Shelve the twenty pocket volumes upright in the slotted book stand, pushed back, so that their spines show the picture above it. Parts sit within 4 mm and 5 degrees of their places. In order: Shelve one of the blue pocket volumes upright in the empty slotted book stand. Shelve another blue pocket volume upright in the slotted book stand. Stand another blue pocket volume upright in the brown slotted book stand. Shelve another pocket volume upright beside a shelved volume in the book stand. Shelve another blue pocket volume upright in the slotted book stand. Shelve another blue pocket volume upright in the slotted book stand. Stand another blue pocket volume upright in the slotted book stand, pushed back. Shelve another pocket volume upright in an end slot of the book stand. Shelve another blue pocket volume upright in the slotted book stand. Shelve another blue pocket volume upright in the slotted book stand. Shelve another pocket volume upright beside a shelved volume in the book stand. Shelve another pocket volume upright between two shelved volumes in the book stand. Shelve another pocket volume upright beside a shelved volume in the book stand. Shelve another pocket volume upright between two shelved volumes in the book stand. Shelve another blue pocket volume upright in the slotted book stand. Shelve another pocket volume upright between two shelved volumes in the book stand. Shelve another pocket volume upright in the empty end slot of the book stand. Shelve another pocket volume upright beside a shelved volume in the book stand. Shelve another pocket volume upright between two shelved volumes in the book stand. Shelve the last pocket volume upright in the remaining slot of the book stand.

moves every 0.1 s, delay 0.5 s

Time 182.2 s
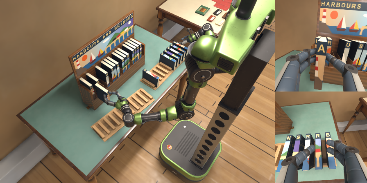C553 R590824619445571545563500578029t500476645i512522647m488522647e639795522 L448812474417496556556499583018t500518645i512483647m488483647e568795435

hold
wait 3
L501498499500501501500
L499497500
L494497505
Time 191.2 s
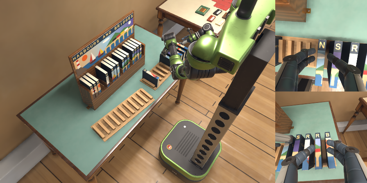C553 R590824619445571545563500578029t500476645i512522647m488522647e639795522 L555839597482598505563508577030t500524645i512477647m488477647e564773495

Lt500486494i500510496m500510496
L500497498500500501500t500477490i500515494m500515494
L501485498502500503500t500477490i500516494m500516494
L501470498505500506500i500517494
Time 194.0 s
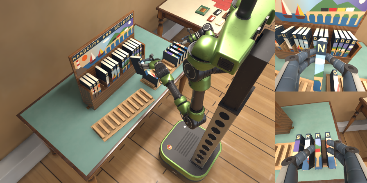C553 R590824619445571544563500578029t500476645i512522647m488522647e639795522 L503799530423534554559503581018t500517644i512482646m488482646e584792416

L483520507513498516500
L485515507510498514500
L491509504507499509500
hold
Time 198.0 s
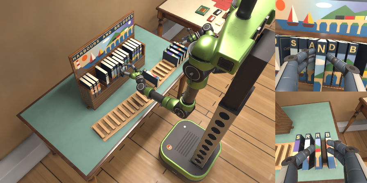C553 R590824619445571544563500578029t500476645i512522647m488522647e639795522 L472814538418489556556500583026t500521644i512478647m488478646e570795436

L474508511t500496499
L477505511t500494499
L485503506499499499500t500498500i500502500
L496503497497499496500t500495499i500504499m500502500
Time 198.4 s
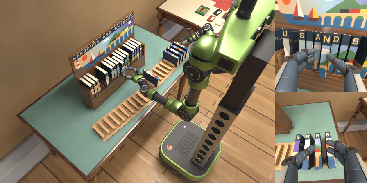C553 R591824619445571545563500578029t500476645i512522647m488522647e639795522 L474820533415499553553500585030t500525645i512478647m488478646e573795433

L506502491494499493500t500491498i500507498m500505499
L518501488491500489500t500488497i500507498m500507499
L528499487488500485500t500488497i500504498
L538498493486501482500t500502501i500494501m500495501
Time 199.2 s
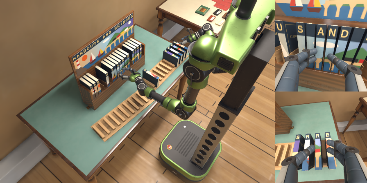C553 R590825619445571544563500578029t500476645i512522647m488522647e639795522 L470823534415511552552501585020t500520644i512484645m488483645e572795433

R480502486494501490500 L542502513485500480500
R475502483493501488500 L540503514485500480500
R471503482493501488500 L539504516485501480500
R469504482493501488500 L538506517485501480500
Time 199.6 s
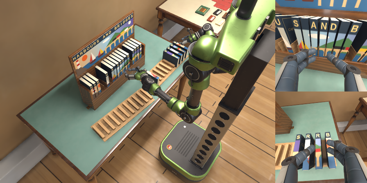C553 R590824618446572544563500578029t500476645i512522647m488522647e639795522 L484823534421536550554504584029t500524645i512478646m488478646e577795428

R468506482492501488500 L536506519485501480500
R467507482492501487500 L535507521484501480500
R467508482492500487500 L533508523484501480500
R469509484492500487500 L529509522485501480500
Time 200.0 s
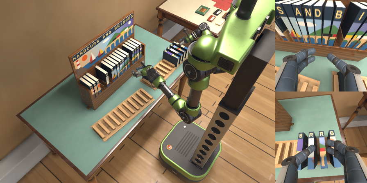C553 R584826615454580540564498577029t500476645i512522647m488522647e639795523 L498824539431559542556506583030t500524645i512477646m488477646e574795430

R472509486492500488500 L525510520485502480500
R477510491492501488500 L519511515485502480500
R483509495492501488500 L512511510486502481500
R489509499493501489500 L507510504487501483500
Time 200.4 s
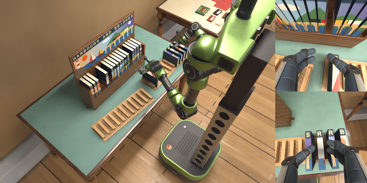C553 R574828609467588533564496577029t500476645i512522647m488522647e637795527 L509827545446578531558508581030t500524645i512477646m488477646e568795439

R494507500495500491500 L503508501490501487500
R497505500 L501505500
L501502499497500496500
hold
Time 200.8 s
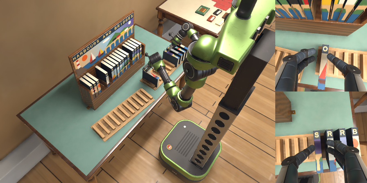C553 R566832605480595525564494577029t500476645i512522647m488522647e632794534 L517831551465592518561508578030t500524645i512477646m488477646e562793452

hold
hold
hold
hold
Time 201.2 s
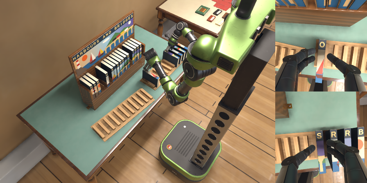C553 R563834606488597520563492577029t500476645i512522647m488522647e629793537 L519834552478597508563508577030t500524645i512477646m488477646e559792457

hold
R497510500496501495500 L498509501496500494500
R495520501491502490500 L496519502492500489500
R494526502488502486500 L495525503489499486500
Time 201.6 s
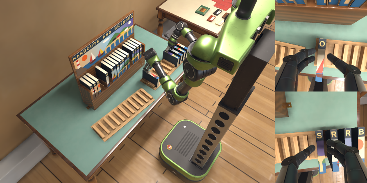C553 R563834606489597519563492577029t500476645i512522647m488522647e628793538 L519834551479597507563508577030t500524645i512477646m488477646e559792458

R495526501488502486500t500503501i500496500m500495500 L496526502488499486500t500496500i500503500m500504500
R498519500492501489500t500510501i500495500m500494500 L498519501492499489500t500490500i500510500m500505500
R500512499t500507500i500495500m500494500 L500512499t500495500i500506500
Rt500503500i500495500m500499500 Li500501500m500505500
Rt500505498i500496499m500494498 Lt500496498i500504498m500504499
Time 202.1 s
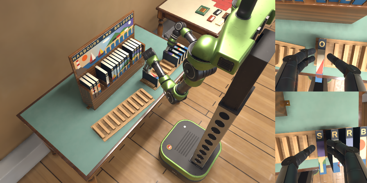C553 R563838606495599514564492577029t500476645i512522647m488522647e625792542 L518838552485599502564508577030t500524645i512477646m488477646e555790463

Rt500514494i500490496m500488495 Lt500486494i500511496m500509496
R501500499500500501500t500521490i500485494m500483493 L500497500500500501500t500478490i500517494m500515494
R501491499502500503500i500485494 L500487499502500503500t500477489i500518493m500517493
R502481498505500507500t500520491i500483494m500482493 L501475498505500507500t500478490i500518493
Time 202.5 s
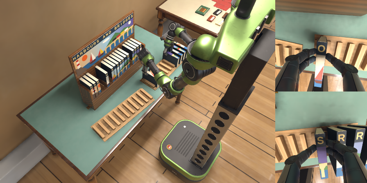C553 R562843606506600506564492577021t500481646i512519647m488519647e621790547 L518844552496600493564507577022t500519646i512481647m488481647e552788467

R502469497509500511500t500521490i500483493m500481492 L502462498509500511500
R503462496512500515500i500482493 L503455496512500515500
R503458496514500517500 L500452493514500517500
R502456496515500519500 L496453488515500518500
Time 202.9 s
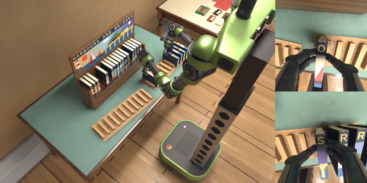C553 R562844606506600506564492577018t500483645i512518646m488518647e621790546 L518844552496600493564508577019t500517644i512482646m488482646e552788467

R499458494516500519500 L486458476515500519500
R496461490516500519500 L475463464515500519500
R490466481516500519500 L466470452515499519500
R484470473516500519500 L460475444515499519500
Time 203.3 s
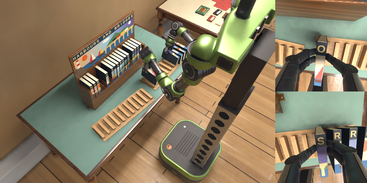C553 R562836606494599515565492576018t500483645i512518646m488518647e627793539 L518833552484599503563508577018t500517644i512482646m488482646e557791460

R479474467516500519500 L458480439515499520500
R477478463516500519500 L457483437516500520500
R476483462515500519500 L457486437516500520500
R476486462515500520500 L457489438515500520500
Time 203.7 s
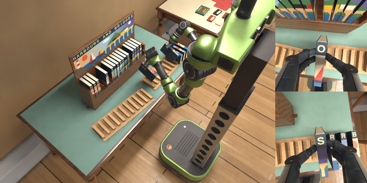C553 R561823605475591531566493575018t500483645i512518646m488518647e634795529 L512820546465592519561507579018t500517644i512482646m488482646e563794447

R476489462516500520500 L457492438515499520500
R477492461516500520500 L457494438515499520500
R477494461516500520500 L457496437515499520500
R477496461516500520500 L457498438515499520500
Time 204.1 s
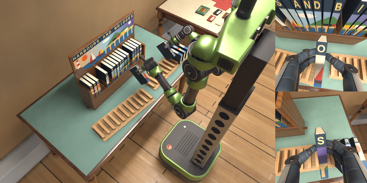C553 R554815595457578546568493573018t500483645i512518646m488518647e643795517 L498814527447578534560506580018t500517644i512482646m488482646e574795431

R479498464516500520500 L460499443515499521500
R481500468516499520500 L464500450516499521500
R485501477516499520500 L473500463516499521500
R490503486516500519500 L481501477516498520500
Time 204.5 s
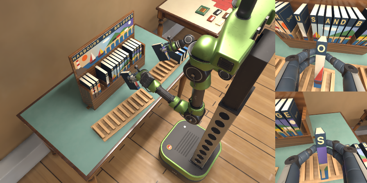C553 R545811584443558558569495572018t500483645i512518646m488518646e655793508 L484811508433559546559504581018t500517644i512482646m488482646e586794427

R491504498515501518500 L485501491515498519500t500480491
R490505506514501517500 L486502502514499518500
R489504510513501515500 L486502507512499516500
R489502511511501513500 L488502509510499514500
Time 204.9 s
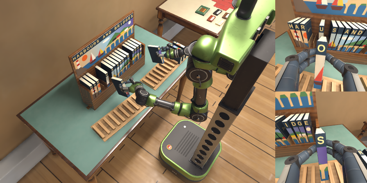C553 R538810573433534566569498572018t500483645i512518646m488518646e664791509 L471811491423535554558502581018t500517644i512482646m488482646e588794432

R493500509509501509500 L492501506508499510500
L496500503
R500498502503500503500
hold
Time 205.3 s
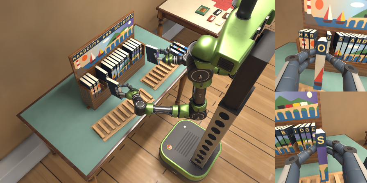C553 R534811572428510569569500572018t500483645i512518646m488518646e662792511 L465811489418509557557500582018t500517644i512482646m488482646e585794433

Ri500481492m500481493
hold
hold
hold
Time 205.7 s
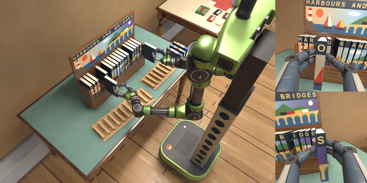C553 R531812574429497570570500571018t500483645i512518646m488518646e659793512 L462811491417497556556499583018t500517644i512482646m488482646e582795434

R499498500501500501500 L501499500501500501500
R497498501 L500499500501500502500
R491498506 L494499505
R486498511501500501500 L488499510
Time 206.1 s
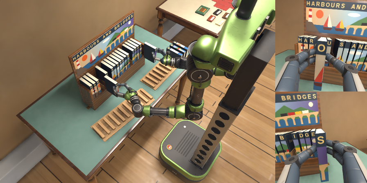C553 R531812574429496570570500571018t500483645i512518646m488518646e659793512 L462811491418496556556499583018t500517644i512482646m488482646e582795434

R487499510 L488499510
hold
R498499502
L501498500i500519492
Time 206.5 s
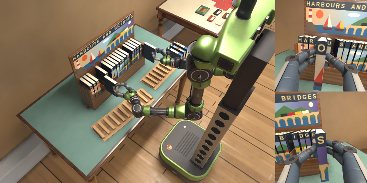C553 R530811575429496570570500571018t500483645i512518646m488518646e658793512 L462812491418495556556499583018t500517644i512482646m488482646e581795434

hold
hold
R490500508500499500500 L489500509
R480501517 L477501519500500501500
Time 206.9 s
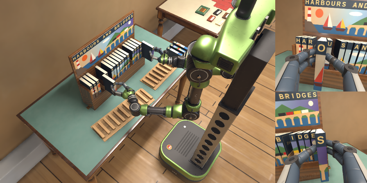C553 R526811578429495570570500571018t500483645i512518646m488518646e654794514 L458812494418495556556500583018t500517644i512482646m488482646e577795434

R469503526 L466503528
R465505529t500516494i500485494m500485495 L462505531t500485494i500515494m500513495
R470504525t500505498i500495498m500495498 L467505526t500495499i500505499m500504499
R479503517t500499500i500501500m500501500 L477502519t500501500i500499500m500499500
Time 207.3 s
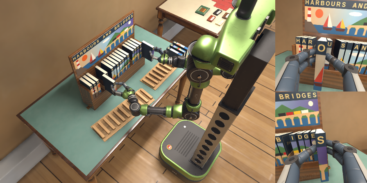C553 R526811578429495570570500572018t500483645i512518646m488518646e653794514 L458812494418495556556500583018t500517644i512482646m488482646e577795434

Rt500498500i500502500m500502500 L489500509t500502500i500498500m500498500
R499501502t500497500i500503500m500503500 L499500502t500503500i500497500m500497500
R511504494499501499500t500497500i500504500m500503500 L510504492499499499500m500497500
R521510490498502498500i500503500 L516509484498498497500i500498500m500498500
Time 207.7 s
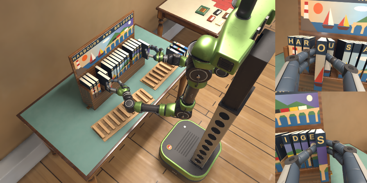C553 R516813587428495569569500572019t500482645i512518646m488518646e642795520 L447813504418494556557500582019t500518645i512482646m488482646e564795437

R526515494497504497500t500497500m500502500 L513515479497496495500
R524517502496506496500 L504517479497494494500
R515517510 L494518485497495496500t500499499
R503516515 L486516493
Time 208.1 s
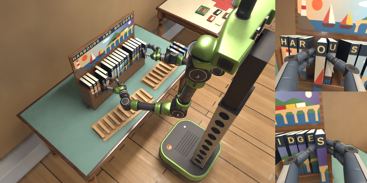C553 R514814588428495569569500572025t500479645i512522647m488521646e639795521 L444814505418494556556500583026t500521645i512479647m488479646e561795438

R488511521 L479511505
R477508526 L473508512t500494499
R477505524t500506499 L475506513t500491498
R485505516t500503499i500499500 L482505509t500498500i500501500m500499501
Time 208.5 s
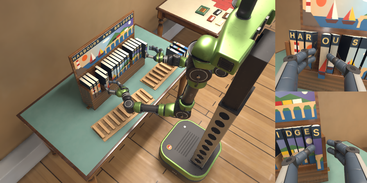C553 R521819588431500573573500569031t500475645i512523647m488523646e644795518 L447819499415500553553500585029t500524645i512478647m488478646e566795436

R497504506t500507498i500496499m500497499 L493504501497498497500t500495499i500504499m500502500
R507501498t500513497i500492498m500493498 L504502494496498495500t500490498i500507498m500505499
R516499492500500499500t500519495i500489497m500489497 L517500493493499493500t500485496i500510497m500509497
R524498489t500521494i500490497m500490497 L529499496492499491500t500484496
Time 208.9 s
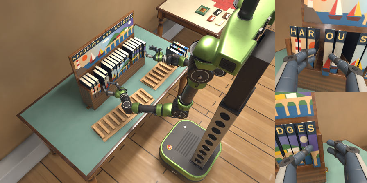C553 R517821593431500573573501569037t500469646i512523647m488523646e638795522 L442821501415500553553500585034t500529645i512478647m488478646e559795438

R531496488500498500500t500514496i500494498 L544497506491500489500t500501501i500493501m500495501
R534495491t500492504i500510503m500509503 L555497517491501488500t500506503
R536496496 L561498526490501488500i500491502
R537496501500498500500 L563499532490501488500m500497501
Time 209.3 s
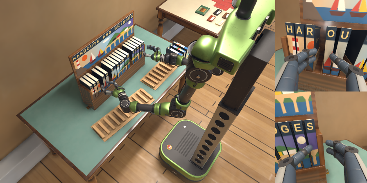C553 R516822594432501573573500568024t500476644i512516645m488517645e638795522 L441823501415506552552500585024t500524644i512484645m488482645e561795437

R539496506t500496501 L562499535491501488500
R541495510500498501500 L562499536491501488500
R544495514 L561499536491501488500
R547495519501498501500 L561499537491501488500
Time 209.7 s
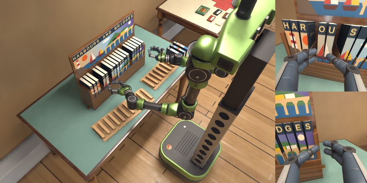C553 R527821591431502572572500569022t500480645i512519646m488519646e646795516 L457822505417522551553502585028t500523645i512479646m488478646e574795434

R549494524 L560500538491501487500
R550495527501498500500 L558500539491501487500
R549495530 L557500540491501487500
R549495532500499500500 L556500541491501487500
